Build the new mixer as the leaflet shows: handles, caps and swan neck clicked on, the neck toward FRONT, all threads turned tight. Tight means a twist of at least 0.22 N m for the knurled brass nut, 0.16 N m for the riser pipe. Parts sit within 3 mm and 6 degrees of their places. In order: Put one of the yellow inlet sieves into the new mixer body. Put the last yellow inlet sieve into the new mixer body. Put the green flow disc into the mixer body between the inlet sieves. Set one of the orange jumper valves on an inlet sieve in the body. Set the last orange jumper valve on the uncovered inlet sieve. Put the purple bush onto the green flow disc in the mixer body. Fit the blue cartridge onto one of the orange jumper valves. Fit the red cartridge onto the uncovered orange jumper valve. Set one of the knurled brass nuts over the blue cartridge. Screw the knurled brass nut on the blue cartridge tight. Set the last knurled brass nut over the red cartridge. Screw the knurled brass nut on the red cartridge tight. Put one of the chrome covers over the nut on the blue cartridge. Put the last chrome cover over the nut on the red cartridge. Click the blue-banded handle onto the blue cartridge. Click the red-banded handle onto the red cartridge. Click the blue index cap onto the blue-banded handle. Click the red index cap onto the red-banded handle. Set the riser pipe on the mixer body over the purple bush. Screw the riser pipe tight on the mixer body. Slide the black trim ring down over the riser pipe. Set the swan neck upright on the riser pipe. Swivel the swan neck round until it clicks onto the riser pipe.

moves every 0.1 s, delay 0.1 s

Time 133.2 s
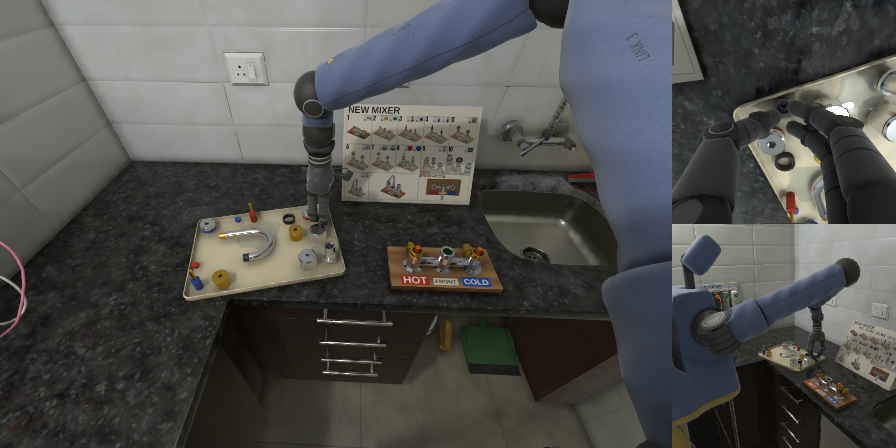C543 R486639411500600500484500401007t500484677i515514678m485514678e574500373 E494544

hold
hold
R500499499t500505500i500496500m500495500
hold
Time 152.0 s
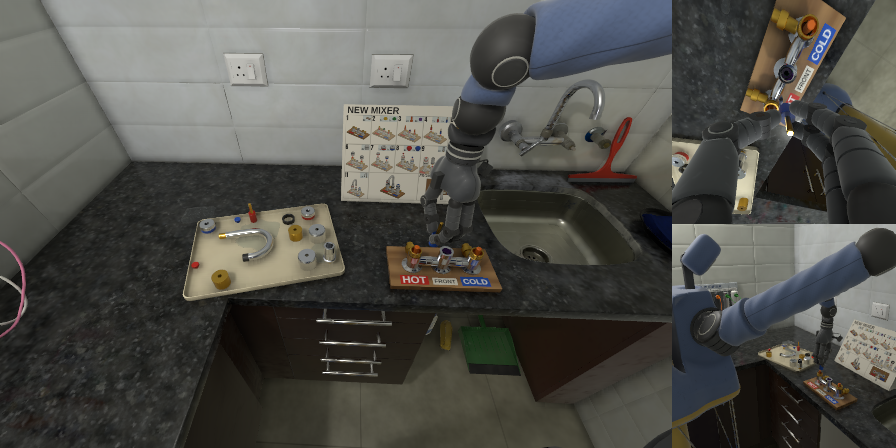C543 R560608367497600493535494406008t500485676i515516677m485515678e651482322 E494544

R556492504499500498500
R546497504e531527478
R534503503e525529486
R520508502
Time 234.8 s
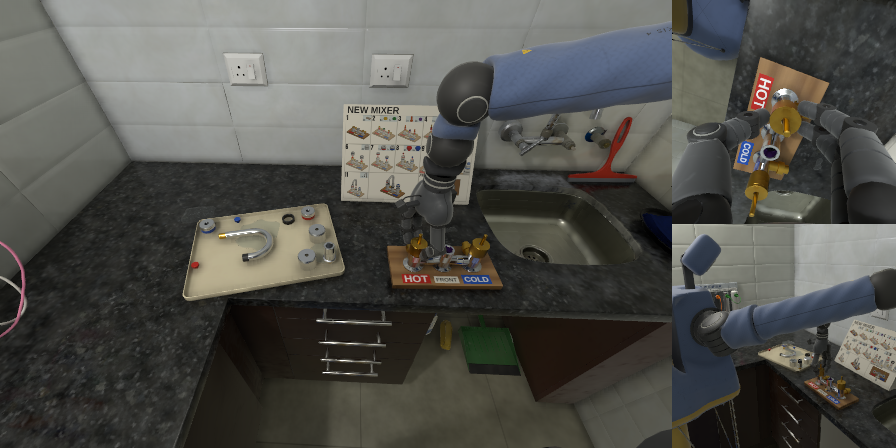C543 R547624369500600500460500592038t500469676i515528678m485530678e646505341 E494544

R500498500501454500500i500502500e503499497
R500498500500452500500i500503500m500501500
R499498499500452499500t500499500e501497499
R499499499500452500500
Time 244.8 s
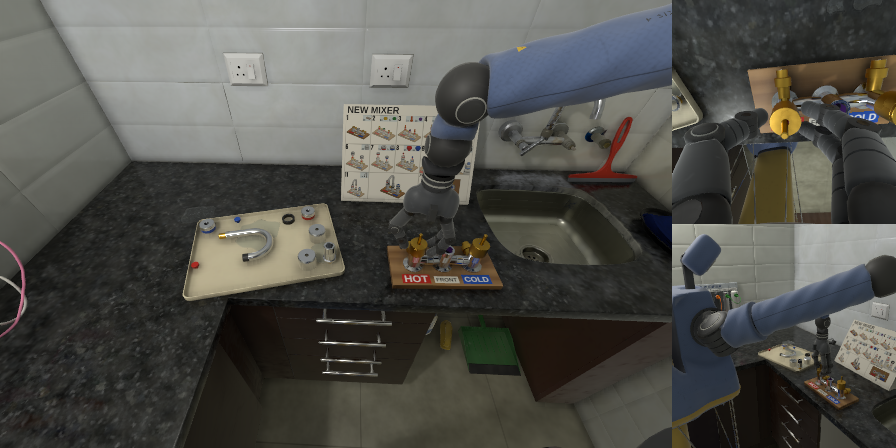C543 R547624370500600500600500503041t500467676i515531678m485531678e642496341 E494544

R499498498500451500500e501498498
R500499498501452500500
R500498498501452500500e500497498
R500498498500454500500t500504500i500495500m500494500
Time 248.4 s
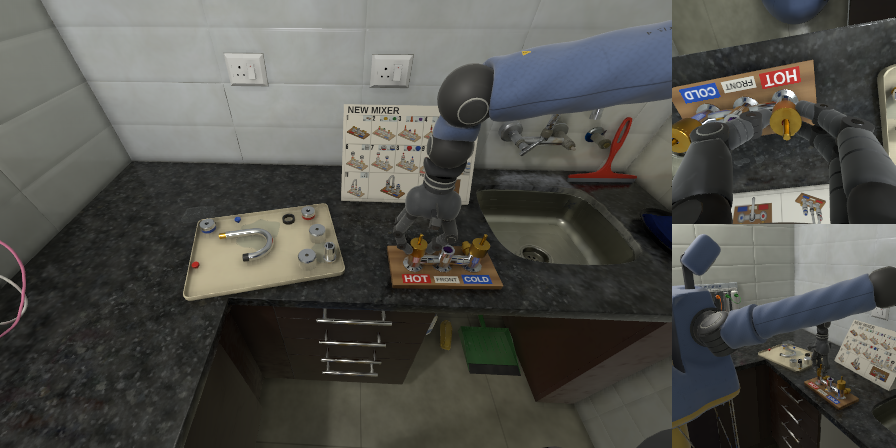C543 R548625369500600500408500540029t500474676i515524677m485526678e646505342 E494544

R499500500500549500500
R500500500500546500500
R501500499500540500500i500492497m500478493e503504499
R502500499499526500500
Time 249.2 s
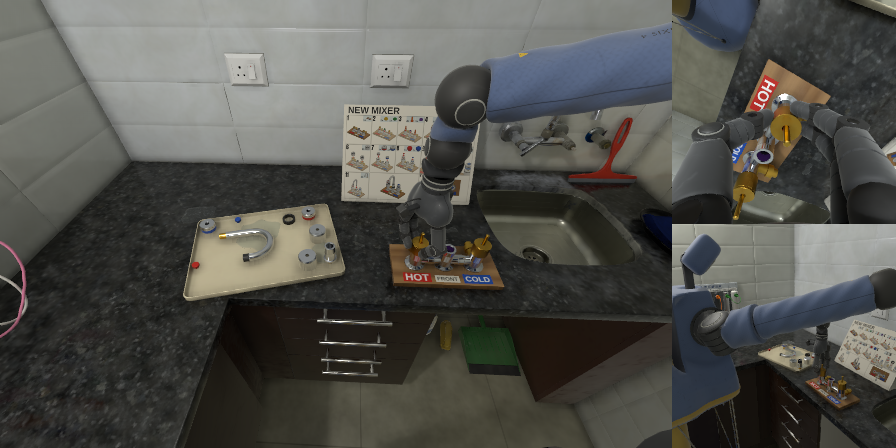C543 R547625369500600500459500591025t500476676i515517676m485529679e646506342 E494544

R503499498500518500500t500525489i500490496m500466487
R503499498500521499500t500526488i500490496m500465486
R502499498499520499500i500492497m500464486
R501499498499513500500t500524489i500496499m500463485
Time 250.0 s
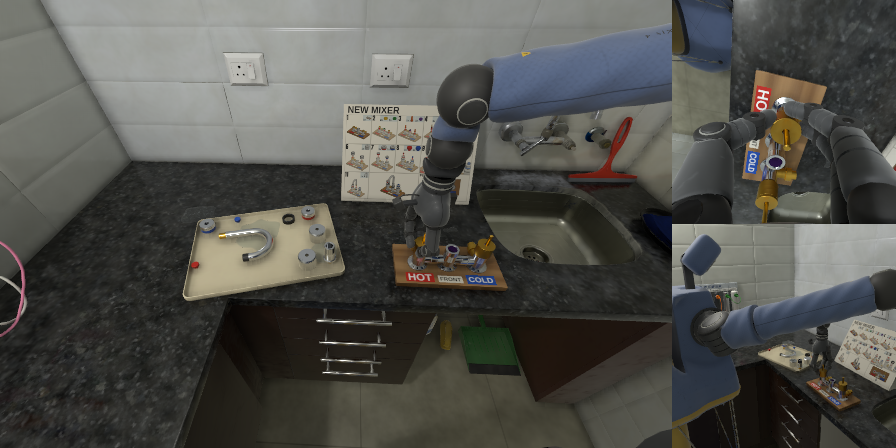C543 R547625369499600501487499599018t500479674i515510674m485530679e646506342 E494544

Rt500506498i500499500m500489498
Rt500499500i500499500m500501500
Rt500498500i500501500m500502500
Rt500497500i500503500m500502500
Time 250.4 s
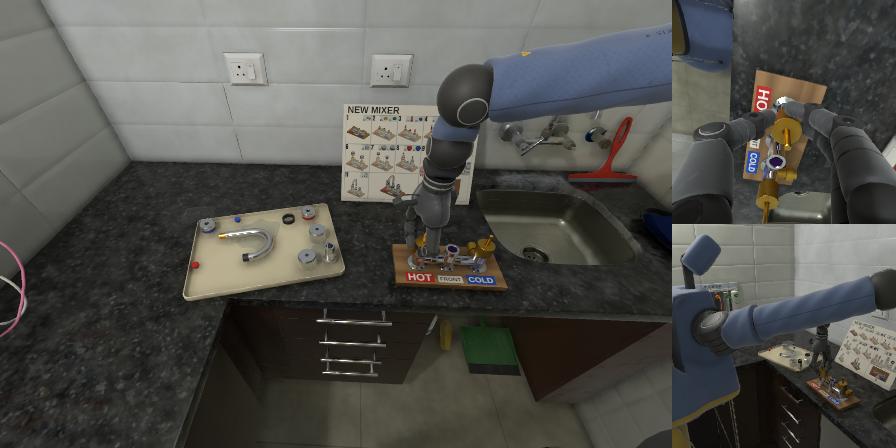C543 R547625369499600500488500599022t500477675i515510674m485533680e646506342 E494544

Rt500496500i500505500m500502499
Rt500491501i500518503m500503499
Rt500493501i500523504m500502498
Ri500522504m500500499
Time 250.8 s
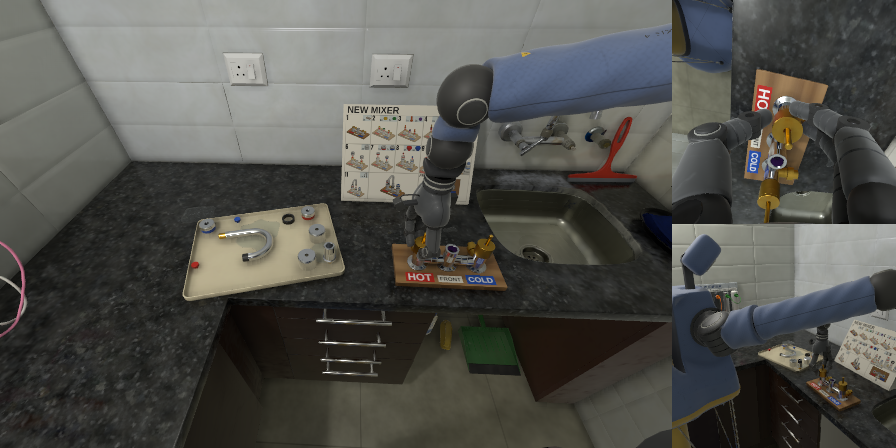C543 R547625369500600500489500599038t500470675i515524676m485536679e646506342 E494544

Rt500498501i500509502m500497499
Rt500498501i500500501m500496500
R499494499i500497500
R499487499m500497500
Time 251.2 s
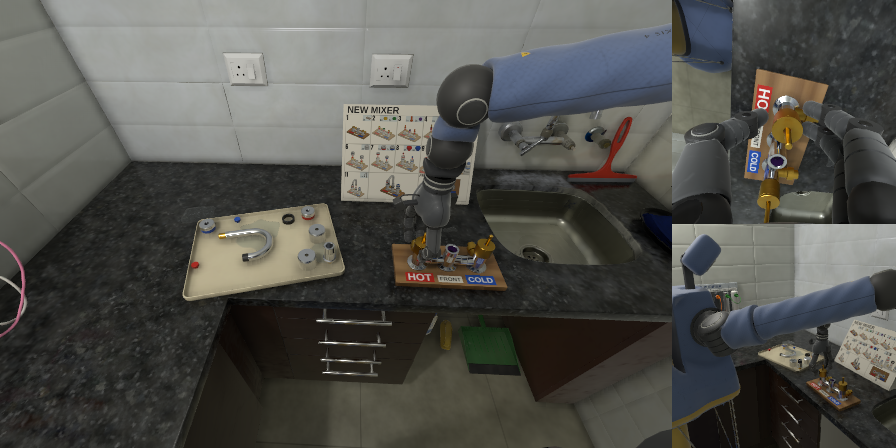C543 R547624369500600500489500599044t500467676i515533678m485534678e646506341 E494544

R496477498500499500500m500497500
R490472499500497500500t500495500i500504500m500501500
R478478500500493499500t500494500i500505500m500504500
R467489501500489499500e472488519
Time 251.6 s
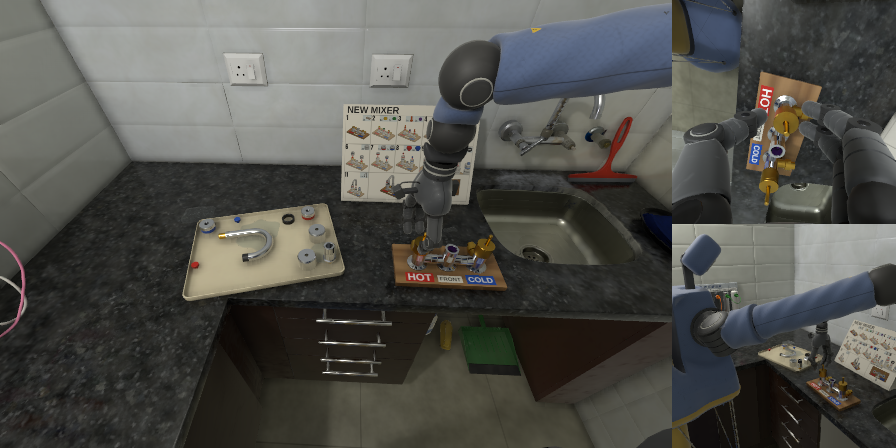C543 R544616369499600500486500599046t500465677i515534678m485533678e645502341 E494544

R453500503500485500500e461492528
R444506503500482500500e454494533
R439509502500480500500e447498535
R437509502500480501500e444500533
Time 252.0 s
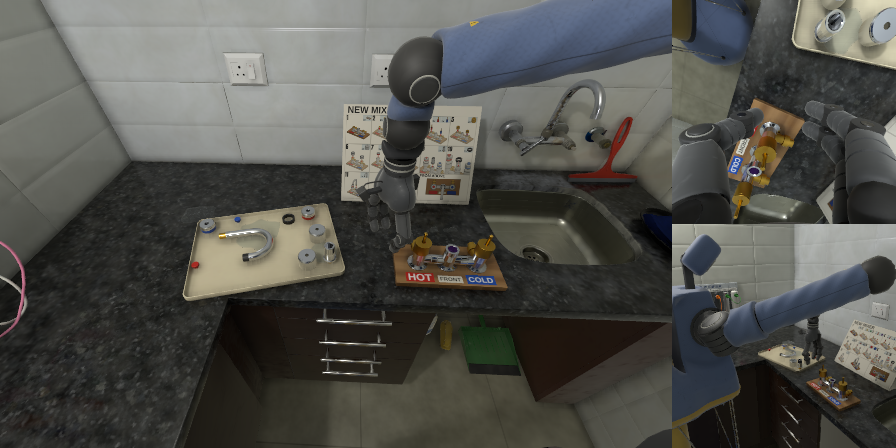C543 R524616370501600500463501593053t500461677i515537678m485537678e627497352 E494544

R436509502501479501500e442503531
R436510502501479501500e442504528
R438510502500480501500e443504523
R443509502500481501500e448505519
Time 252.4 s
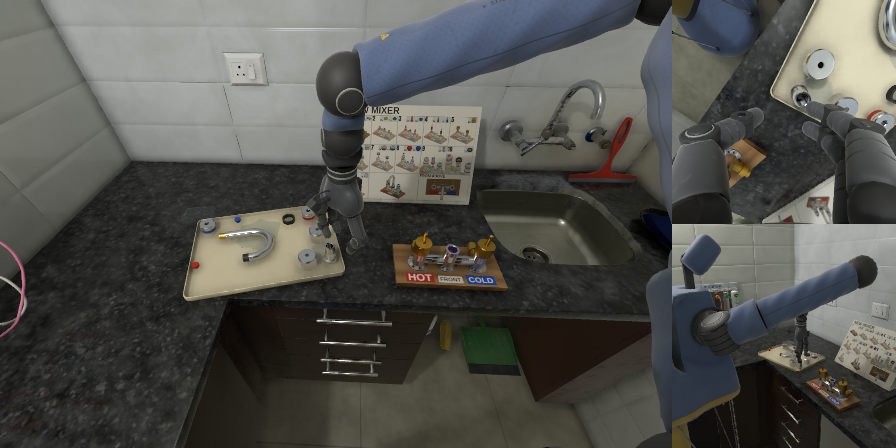C543 R494622371501600499433501574053t500461677i515537678m485537678e593497368 E494544

R454511502501485501500e459508515
R467513501501489501500e470511511
R482514499500494501500e485511507
R493512499e495511505
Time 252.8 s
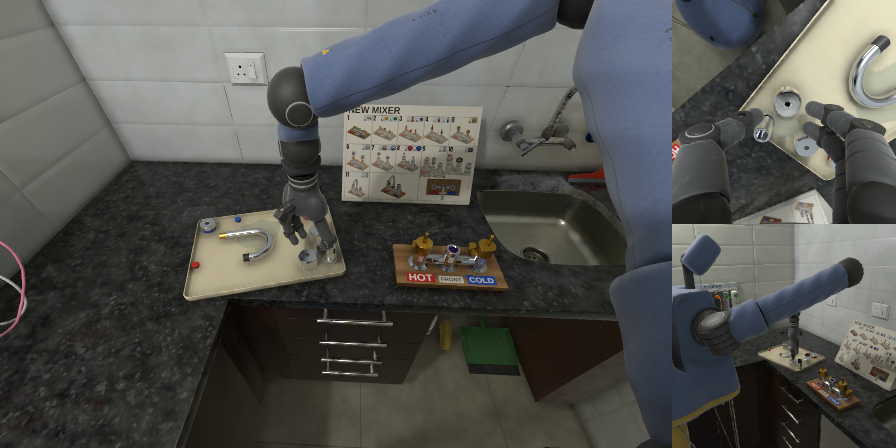C543 R480627372501600499421501562053t500461677i515537678m485537678e579499372 E494544

R498508499501500501500
R499505499
hold
hold
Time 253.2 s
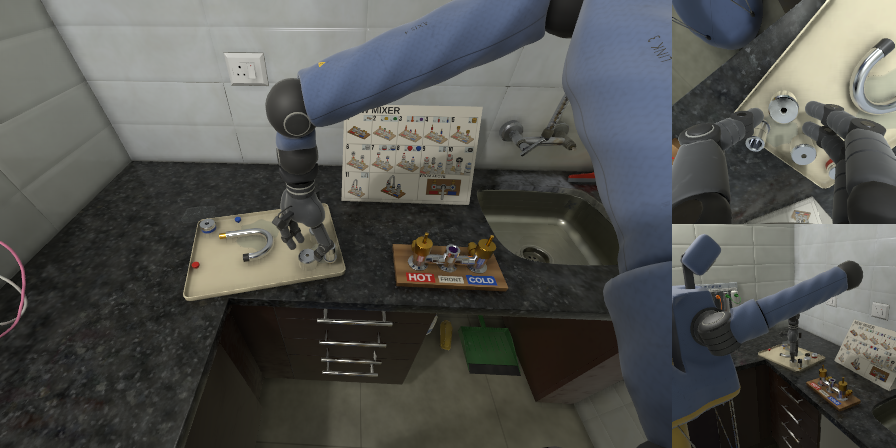C543 R479631372500600500421500561053t500461677i515537678m485537678e578502373 E494544

hold
R499499499
hold
hold
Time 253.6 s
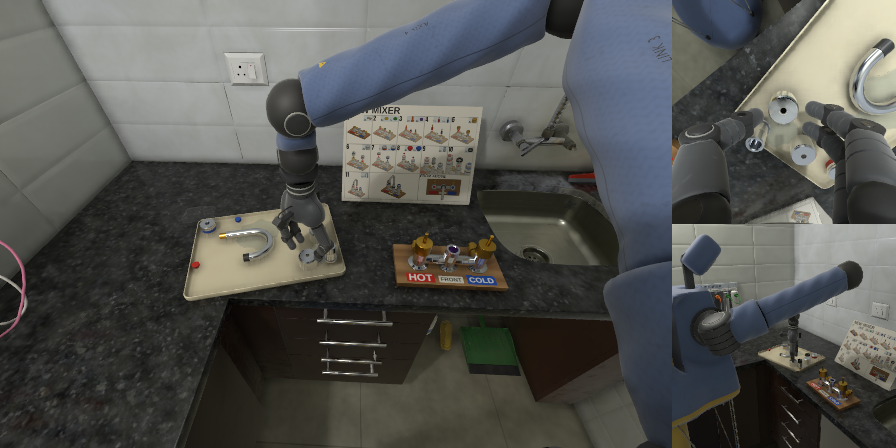C543 R479631372500600500421500561053t500461677i515537678m485537678e578502373 E494544

R500503499500499500500
R501508498
R501514498
R500517498500500499500
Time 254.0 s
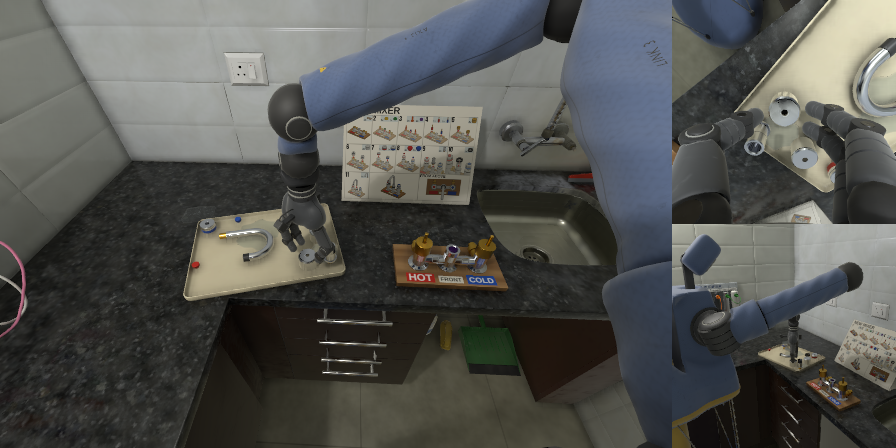C543 R479634372500600500421500561053t500461677i515537678m485537678e578505374 E494544

R500515499
R499509499
R499503499
hold
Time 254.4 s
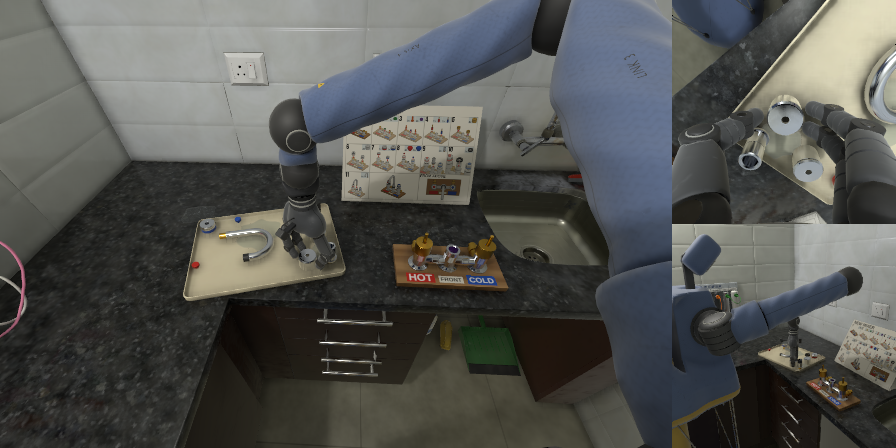C543 R479639372500600500421501561053t500461677i515537678m485537678e577508375 E494544

hold
Rt500505500i500495500m500494500
hold
Rt500505500i500495500
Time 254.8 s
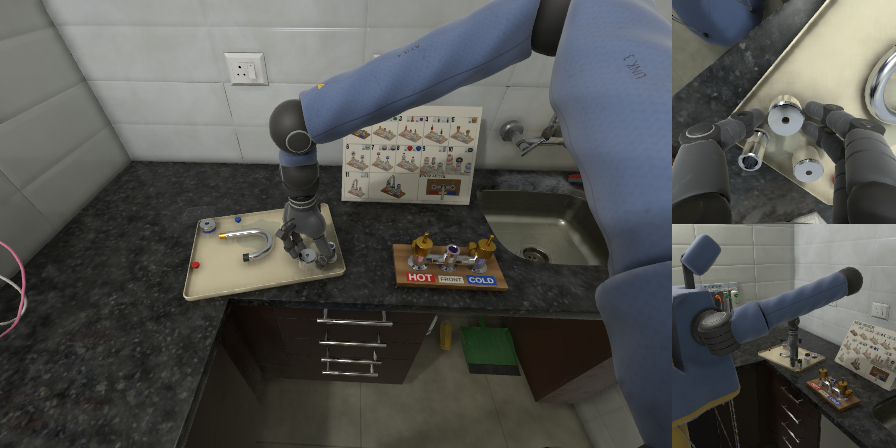C543 R479639372500600500421500561047t500464677i515534678m485533678e577508375 E494544

Rt500505500i500495500m500494500
Rt500505500i500495500m500494500
Rt500501500i500499500m500494500
Rt500504499i500497499m500497499
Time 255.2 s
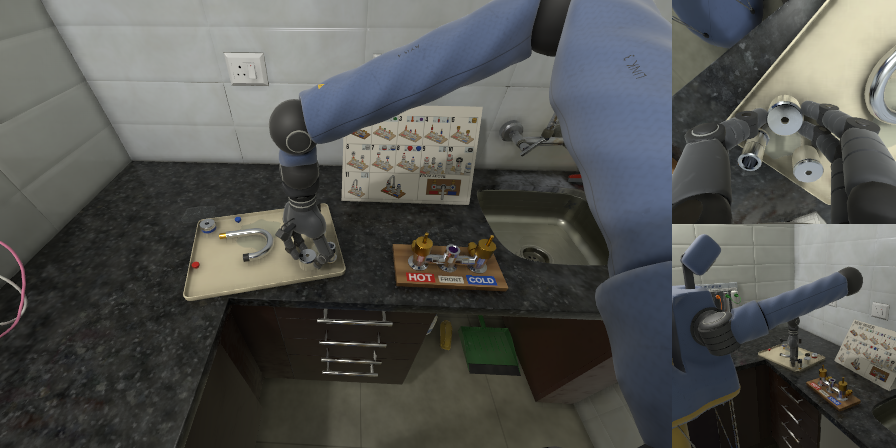C543 R479639372500600500421500561040t500467677i515531678m485529679e577508375 E494544

Rt500512496i500491497m500492497
Rt500518494i500487496m500488496
Rt500514496i500490497m500490497
Rt500514496i500489497m500490497
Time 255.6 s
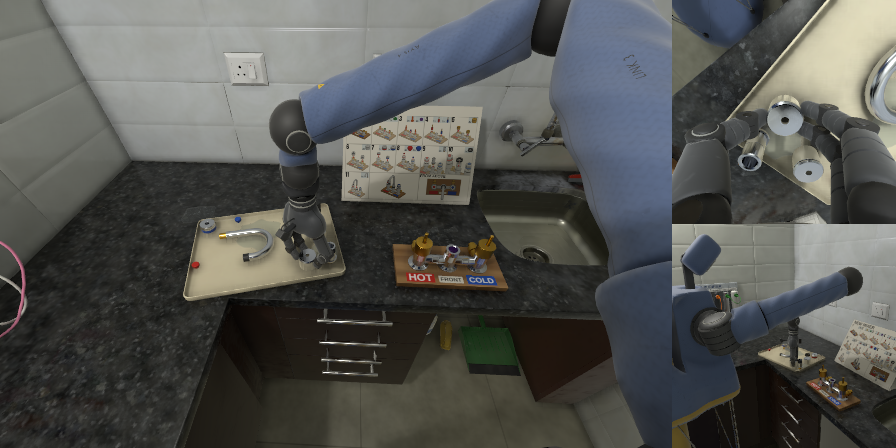C543 R479639372500600500421500561037t500469676i515530678m485528678e577508375 E494544

Rt500514496m500489497
Rt500515496
Ri500488497
Rt500516496m500488497
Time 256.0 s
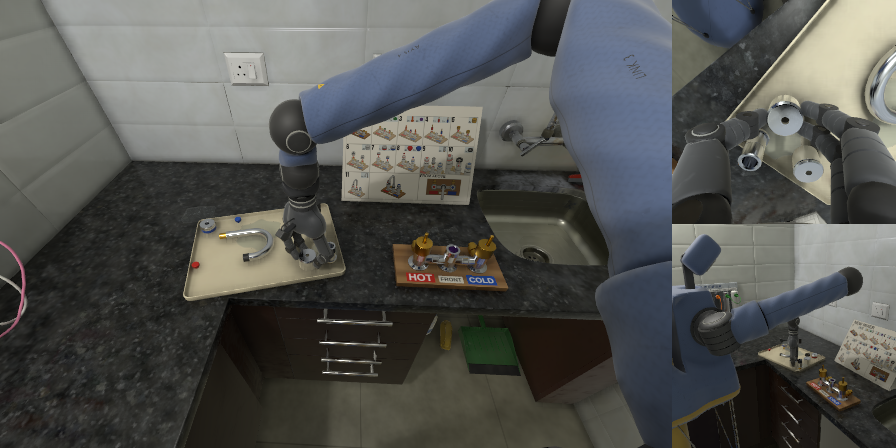C543 R479639372500600500421500561037t500469676i515530678m485528678e577508375 E494544

R499496499t500516495i500487497m500488496
R499491499e503494498
R499481499t500517495m500487496e504486495
R499470498i500486496
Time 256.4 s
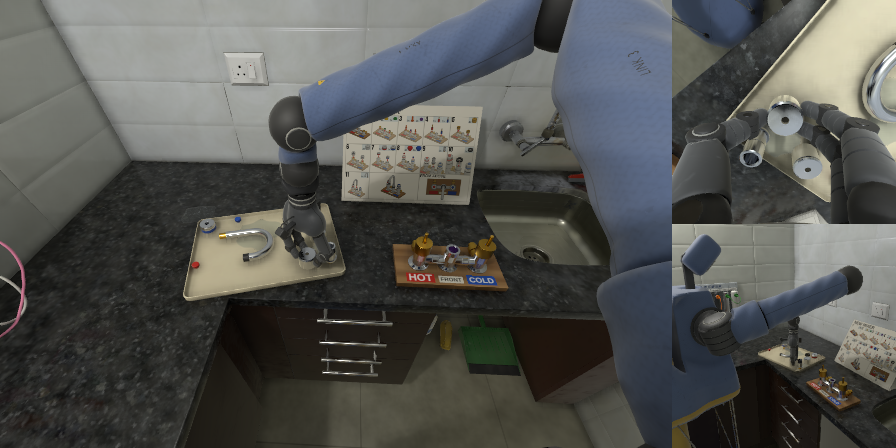C543 R479635372500600500421500561037t500469676i515530678m485528678e577505374 E494544

R502461498
R505456499500499500500
R515460499t500519494i500485496m500485496e523476486
R529470498500497500500e533481484
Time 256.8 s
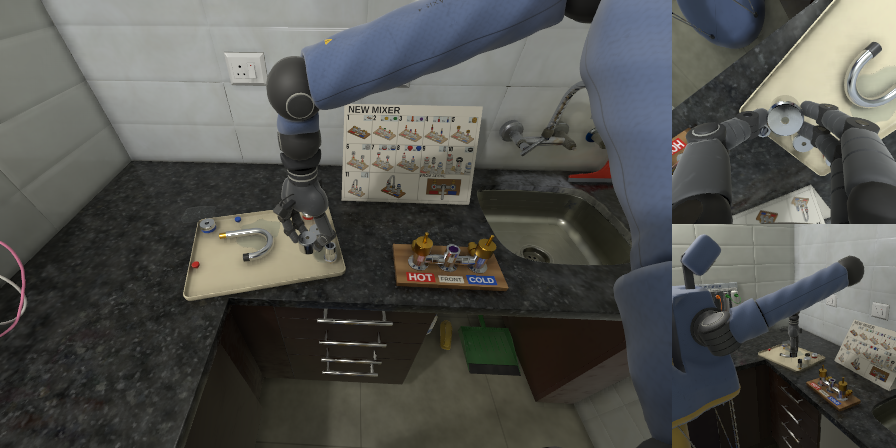C543 R483619372500600500420500560037t500469676i515530678m485528678e584494369 E494544

R543479498500496500500e546487481
R554484498500495500500
R560485497500495499500
R562486497500495499500e559498471
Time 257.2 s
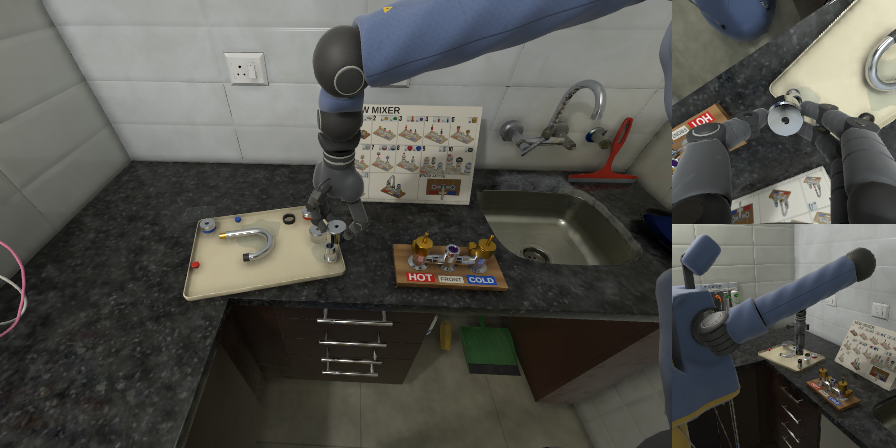C543 R505611371499600501416499554037t500469676i515530678m485528678e607490360 E494544

R561486497500495499500e558498468
R561485497499494499500e558501465
R561485497499494499500e556504463
R561485497500495499500e554506460
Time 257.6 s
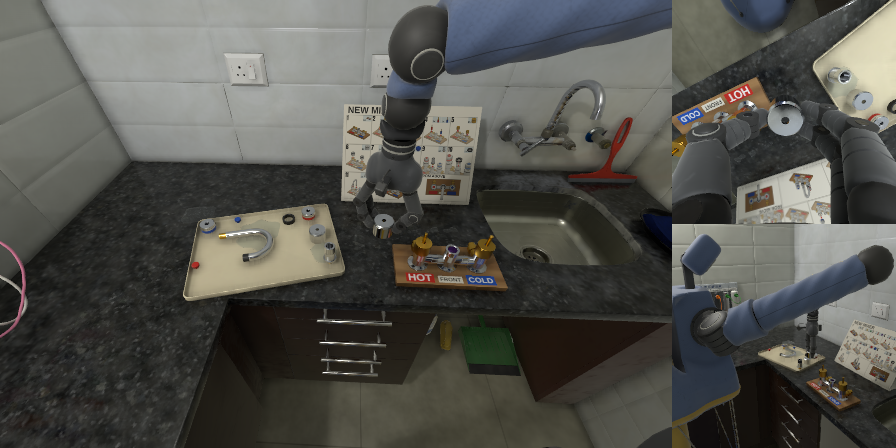C543 R532605371499600500412499547037t500469676i515530678m485528678e633490345 E494544

R561485497500495498500e552508459
R562485497500494498500e550512457
R562486497500495498500e547514456
R561485497500495499500e544516455
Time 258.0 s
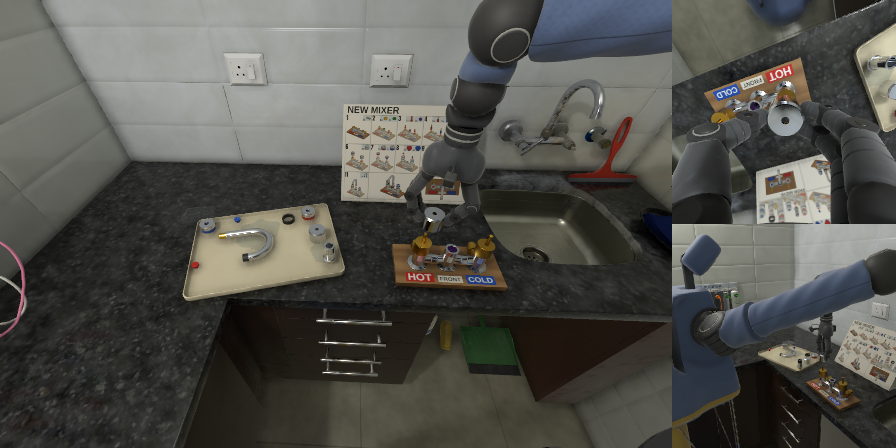C543 R558599370499600500408499540037t500469676i515530678m485528678e655495326 E494544

R557487497500495498500e538516459
R551490497500495498500e530512463
R540498498500496498500e520504470
R528508499e512501480
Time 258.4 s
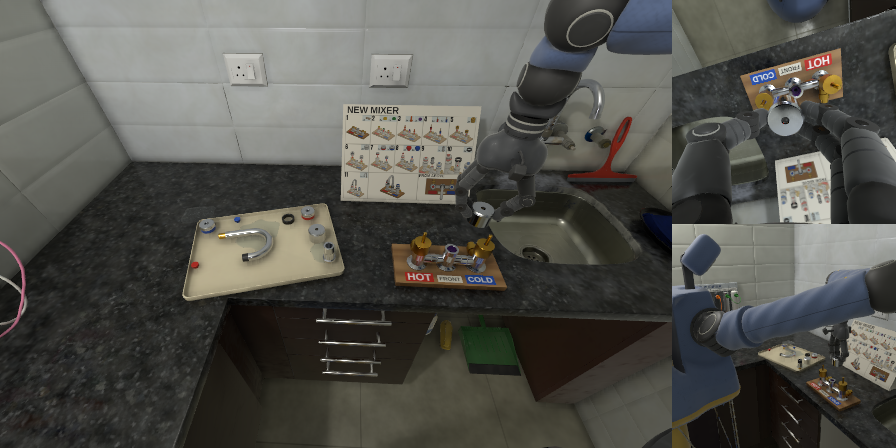C543 R578596370499600500406499533037t500469676i515530678m485528678e667499313 E494544

R516514500500499498500e507502490
R506515500e503504498
R501511499e502505500
R500506498
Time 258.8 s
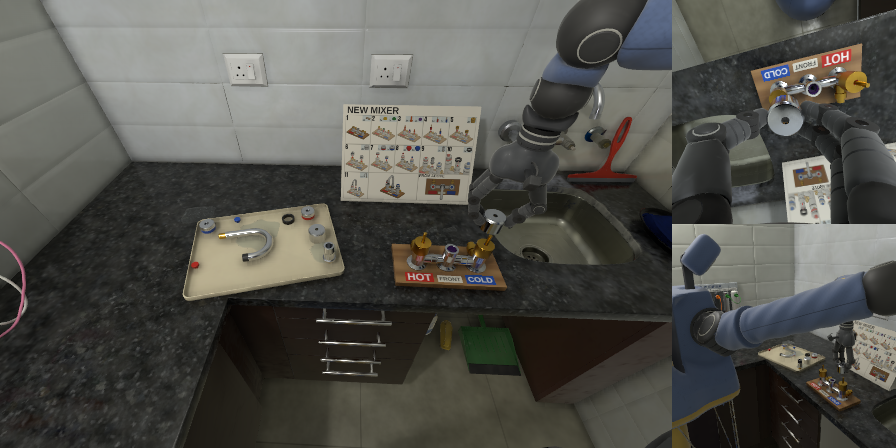C543 R585603370500600500405500532037t500469676i515530678m485528678e670500308 E494544

R499501499
R499499499
hold
hold
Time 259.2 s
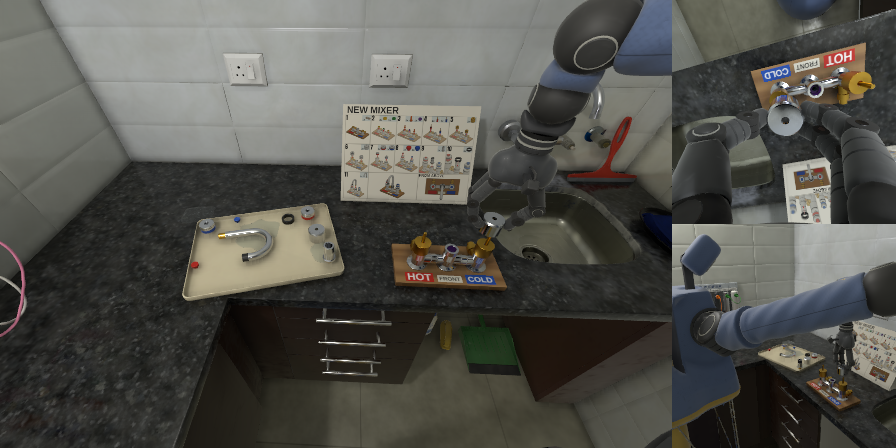C543 R585604370500600500405500532037t500469676i515530678m485528678e670500308 E494544

hold
hold
hold
R502499498
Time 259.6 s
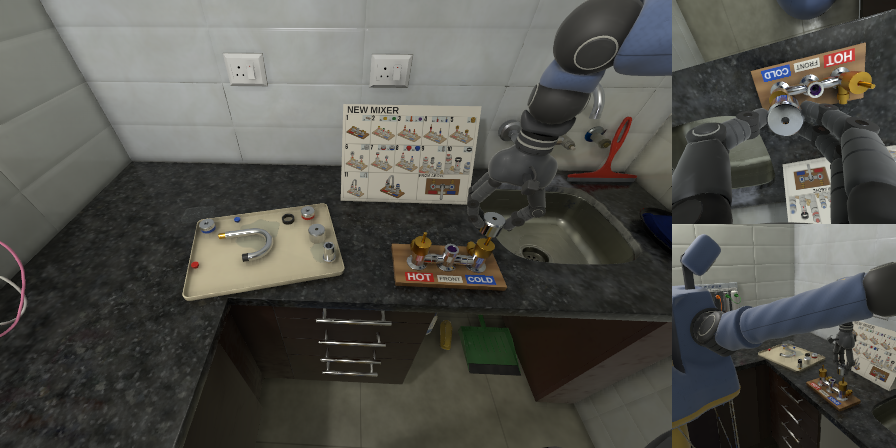C543 R585604370500600500405500532037t500469676i515530678m485528678e670500308 E494544

R504499497
R505499497
R503499498
R501499499
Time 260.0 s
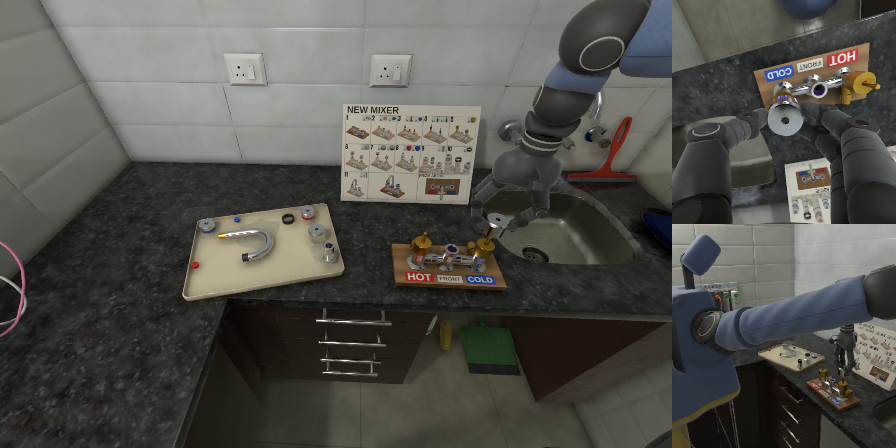C543 R587604370500600500405500532037t500469676i515530678m485528678e672502306 E494544

hold
hold
hold
R499498498
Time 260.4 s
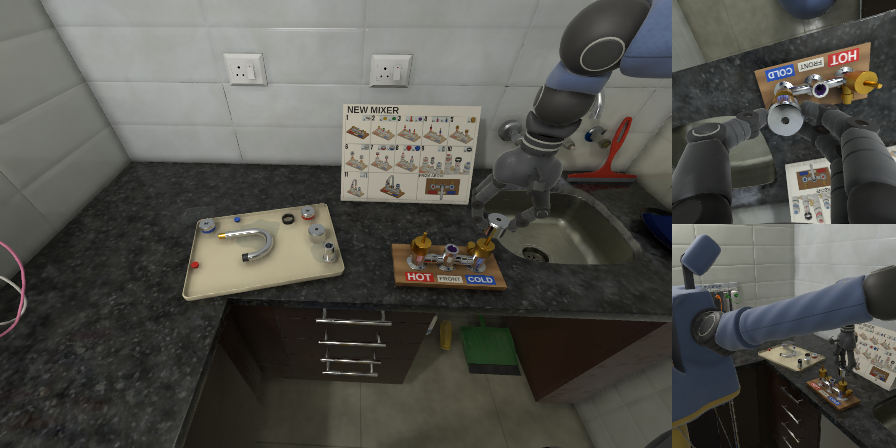C543 R587604370500600500405500532037t500469676i515530678m485528678e672502306 E494544

hold
hold
hold
R499503499
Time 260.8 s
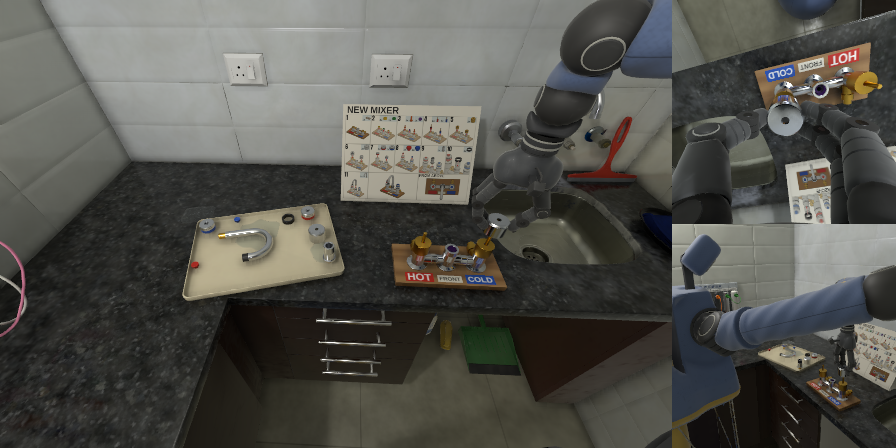C543 R587604369500600500405500532037t500469676i515530678m485528678e672502306 E494544

R500508498
R500512498
R499514498
R499515498e503508501
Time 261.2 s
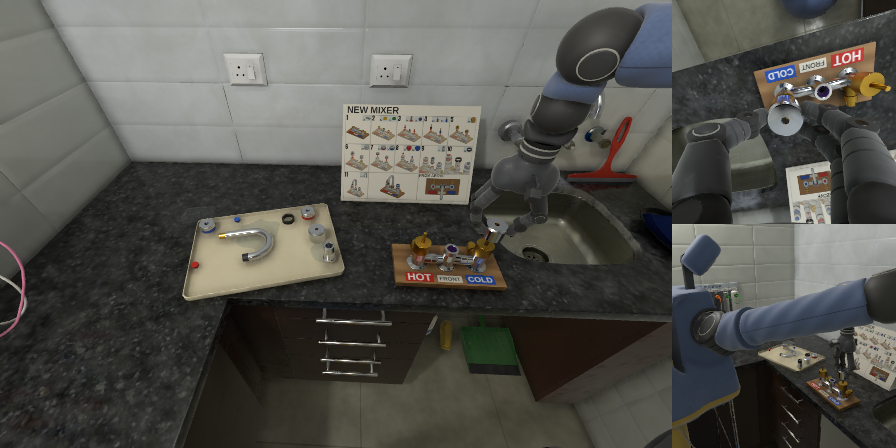C543 R587609369500600500405500532037t500469676i515530678m485528678e672504307 E494544

R499514499e504508500
R499511499e503507500
R499508499e503505499
R499505499
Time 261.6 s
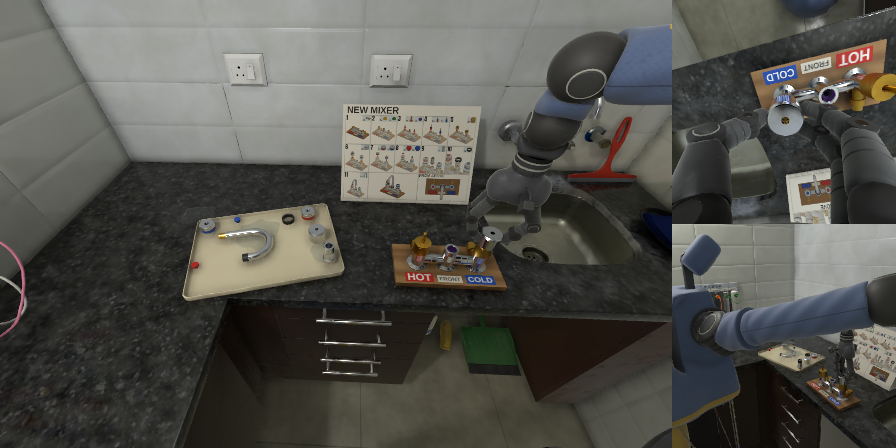C543 R587615369500600500405500532037t500469676i515530678m485528678e672506308 E494544

R499504499
hold
R499500498
hold
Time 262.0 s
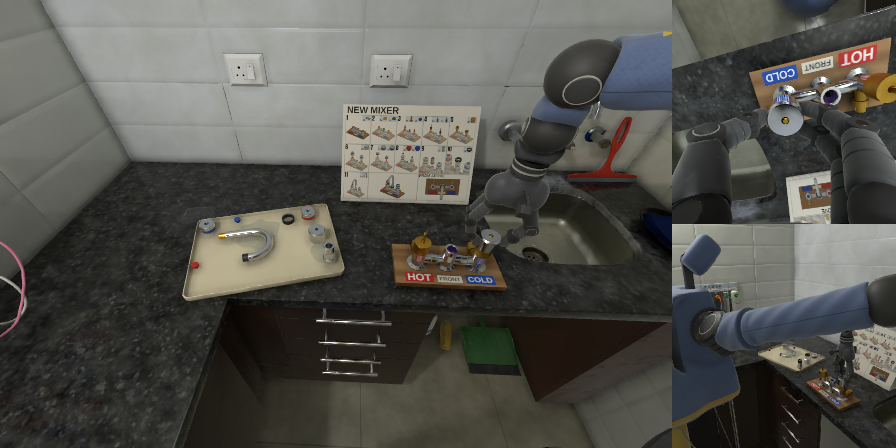C543 R587617369500600500405500532037t500469676i515530678m485528678e672506309 E494544

hold
R499501498
R499505499
R499509499
